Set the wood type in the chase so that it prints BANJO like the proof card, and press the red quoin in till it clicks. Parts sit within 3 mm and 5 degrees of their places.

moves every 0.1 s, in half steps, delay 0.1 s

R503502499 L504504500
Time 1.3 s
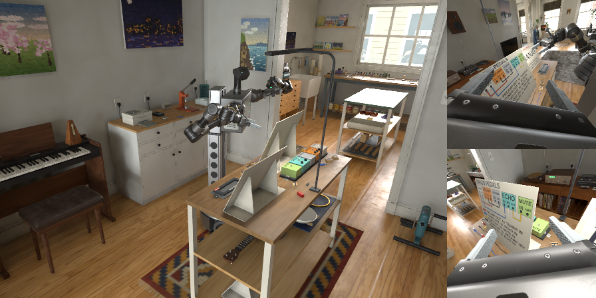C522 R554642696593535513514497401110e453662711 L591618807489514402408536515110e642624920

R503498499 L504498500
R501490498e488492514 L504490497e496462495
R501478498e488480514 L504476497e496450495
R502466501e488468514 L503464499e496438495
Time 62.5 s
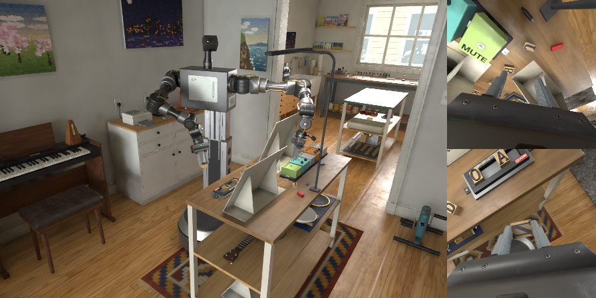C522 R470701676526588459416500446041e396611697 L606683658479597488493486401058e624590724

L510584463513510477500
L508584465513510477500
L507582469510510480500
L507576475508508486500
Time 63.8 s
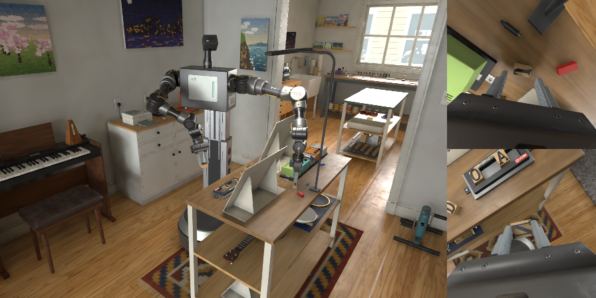C522 R470702676526588459416500446041e396611697 L608712648498600501481500402058e610596688

L502532501500502500500
L501534498
L502532499
L502526499
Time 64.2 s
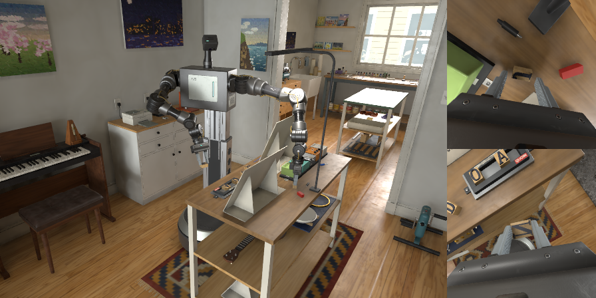C522 R470701676526588459416500446041e396611697 L608717648498600501480500402058e608599686

L500516500
hold
hold
hold
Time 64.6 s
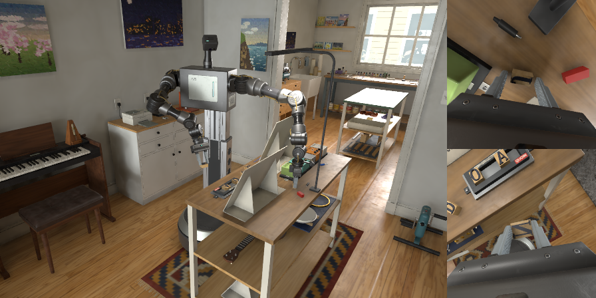C522 R470701676526588459416500446041e396611697 L608720647498600501480500402058e607601684

hold
L501502498498500499473
hold
hold
hold
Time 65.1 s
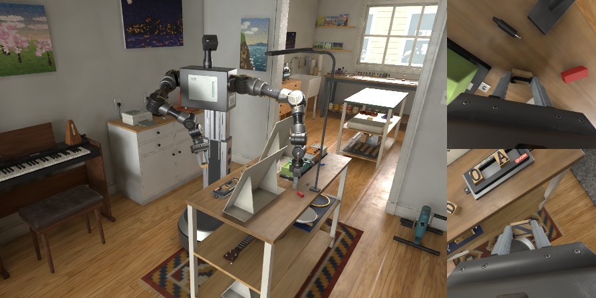C522 R470701676526588459416500446041e396611697 L608720647498600500480499402041e607600684

hold
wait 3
L500486500
L499466502
L498444506501498502500
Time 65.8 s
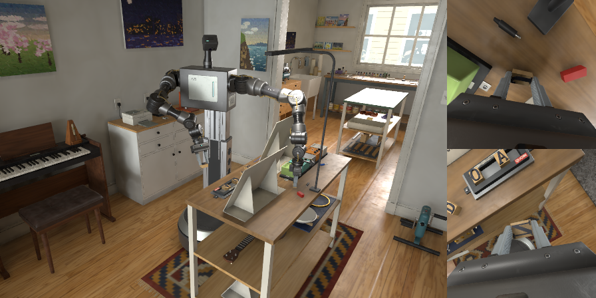C522 R470702676526588459416500446041e396611697 L608718647498600500480499402041e607600685

L498428514500494506500
L495412528500488515500
L491402539499482520500
L489400549498476524500
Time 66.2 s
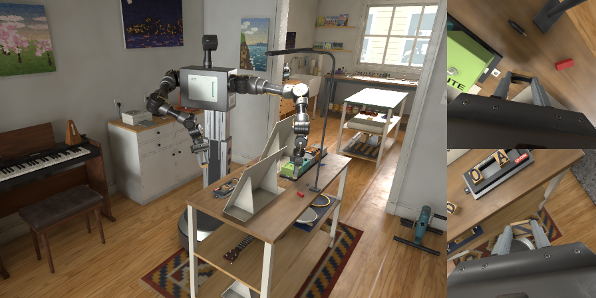C522 R470702676526588459416500446041e396611697 L608702651492600499486498401041e614593695

L488398553497474526500
L486396550495476528500
L483394545493478527500
L476390533492478523500
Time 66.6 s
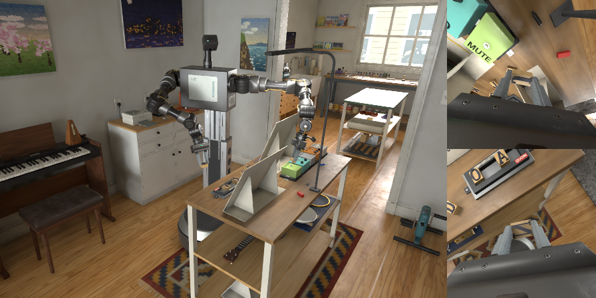C522 R470701676526588459416500446041e396611697 L605681661476597493503493400041e623587718

L470388519490480520500e509494588
L461392498488484515500e505492564
L454396479487488511500e501476535
L443406459486492505500
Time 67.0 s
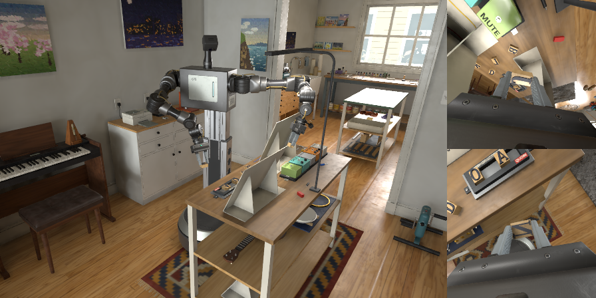C522 R470701677526588459416500446041e396611697 L599659663466592481517486402041e625585736

L434422447488494499500e498474477
L418454444493494496500e499482452
L405490451500492494500
L400528464505492495500
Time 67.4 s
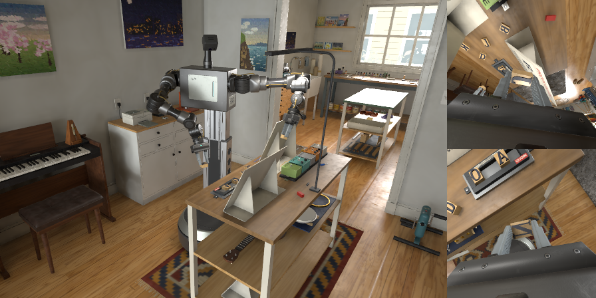C522 R470701676526588459416500446041e396611697 L585645654469591474522480404041e624580732

L402556479511492497500
L411574492514492495500
L417582500516490496500
L420586503516488496500
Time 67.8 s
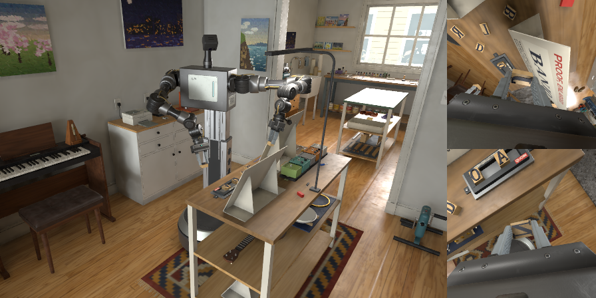C522 R470702676526588459416500446041e396611697 L568654650473594478526485405041e622583714

L423584502516488496500
L425580500514486495500
L426578498514482495500
L426576496512478493500
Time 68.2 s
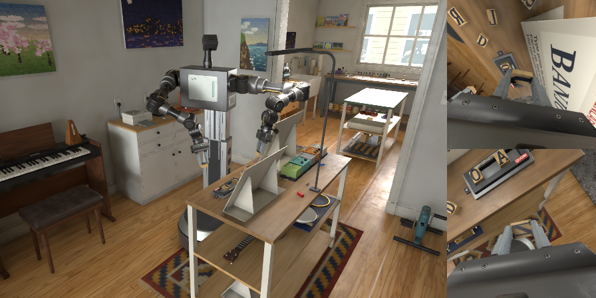C522 R470701676526588459416500446041e396611697 L550673651478597487536496407041e615589695

L428572497511476491500
L429566495509472490500
L429562493509470490500e419540416
L430562491509466488500e411534416
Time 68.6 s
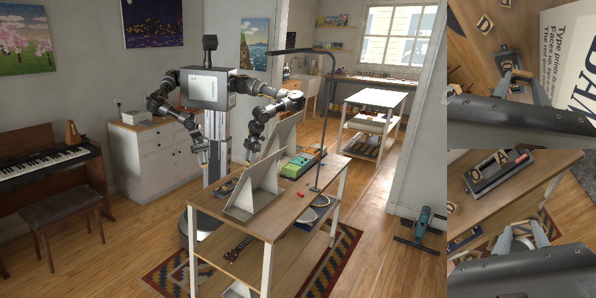C522 R470701676526588459416500446041e396611697 L537685650485598491549500413041e602599677

L432558490509466488500e407536425
L434558492509464488500
L436558493509466490500
L448560494508474492500
